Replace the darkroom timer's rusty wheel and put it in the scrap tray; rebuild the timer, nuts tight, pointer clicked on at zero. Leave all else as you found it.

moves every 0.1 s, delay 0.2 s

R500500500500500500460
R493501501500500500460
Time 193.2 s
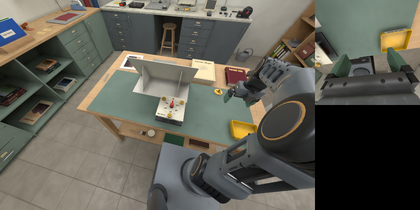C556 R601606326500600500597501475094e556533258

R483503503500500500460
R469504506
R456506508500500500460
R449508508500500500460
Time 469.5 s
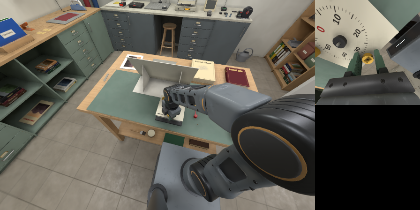C556 R519633321500600500569501427034e545533259

R500499500499443500500
R500499500500443500500
R500500500500443500500
R500500500500444500500
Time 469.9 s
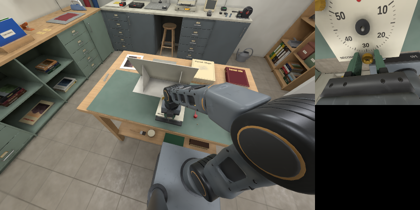C556 R519633321500600500600500491034e545533259

R500500500500443500500
R500500500500443500500
R500500500500444499500
R500500500500444499500
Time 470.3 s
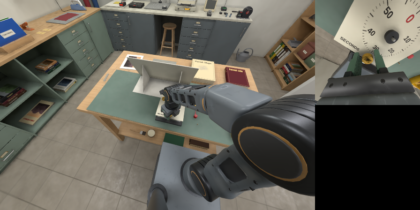C555 R519633321500600500566500575034e545532259

R500500499500446500487
R500500500500459500500
R500500500500474500500
R500500500500488500500
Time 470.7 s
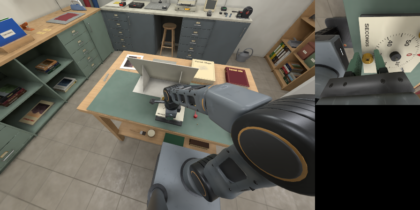C555 R519633321500600500492500600034e545532259

R500500500500500500500
R500500500500521500500
R500500500500541500500
R500500500500552500500
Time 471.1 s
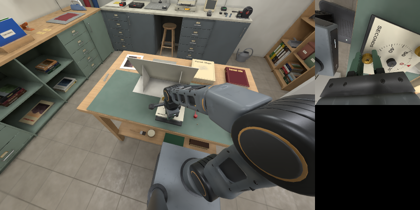C555 R519633321500600500481500598025e545532259

R500500500500554500500
R500500500500553500500
R500500500500553500500
R500500500500553500500
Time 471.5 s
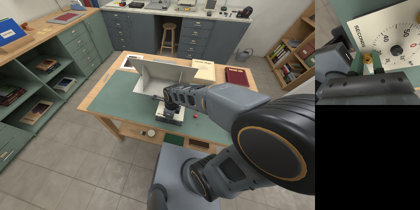C556 R519633321500600500553500585024e545533259

R500500499501553500500
R500500499501553500500
R500500499500553500500
R500500499500553501500
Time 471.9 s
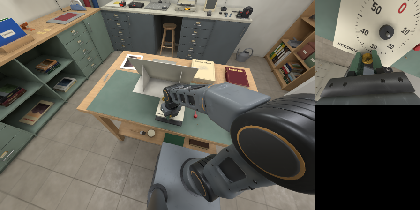C556 R519633321500600500597500523024e545533259

R500500499500553501500
R500500499500553500500
R500500499500553500500
R499500499500553500500
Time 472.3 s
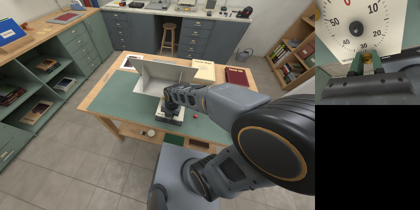C556 R519633321500600500585500448024e545533259

R499500500500554500500
R499500500501553501500
R499500500501553500500
R499500500500553500500
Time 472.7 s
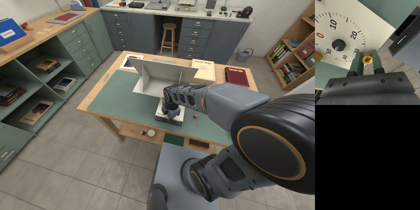C555 R519633321500600500524500403024e545533259

R499500500500553501500
R499500500501553501500
R499500500501550500510
R499500500500532500500
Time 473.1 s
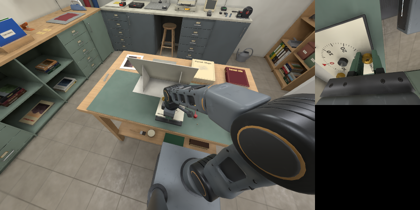C555 R519633321500600500448500414024e545533259

R499500500500512500500
hold
hold
hold
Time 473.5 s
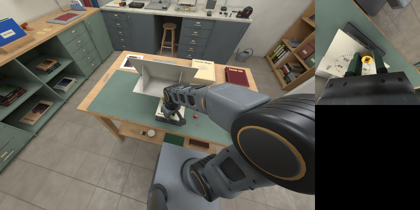C556 R519633321500600500420500440034e545533259

hold
R501499500500477500500
R501499500500454500500
R500500500500444500500
R500501500500443500500
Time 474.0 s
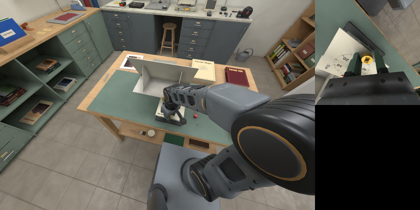C556 R519633321500600500435500424034e545532258

R500500500500443500500
R500500500499444500500
R500500500499444500500
R500500500500443500500
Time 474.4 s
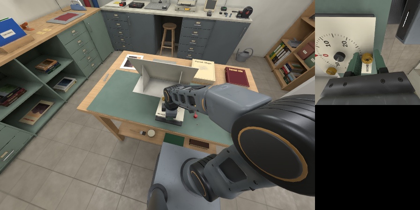C555 R519633321500600500513500401034e545532259

R500500500500443500500
R500500500500444500500
R500500501500444500500
R500500500500443500500
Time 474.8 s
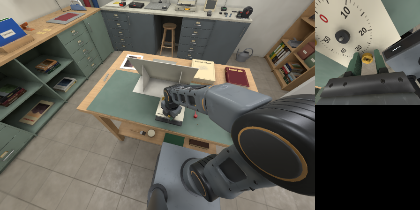C555 R519633321500600500582500443034e545533259

R500500500500444499500
R500500500500444499500
R500499500500444500500
R500499500500443500500
